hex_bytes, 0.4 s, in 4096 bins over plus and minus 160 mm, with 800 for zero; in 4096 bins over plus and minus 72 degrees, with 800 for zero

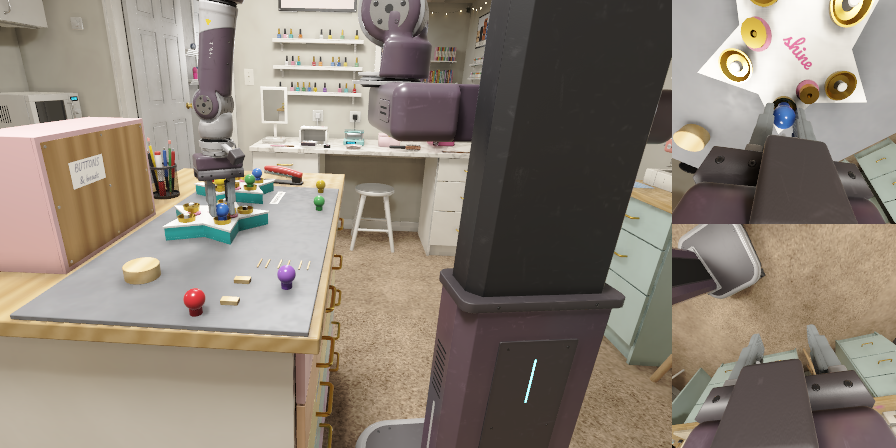R 511 170 1048, 0 100 0, 13 0 99, 63. L -247 273 820, 0 100 1, 87 0 50, 29. Base. Camera 348, 1 35 94, 100 -2 0

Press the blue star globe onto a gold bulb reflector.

80080080080080080053D7FE80080080380180085C800800800
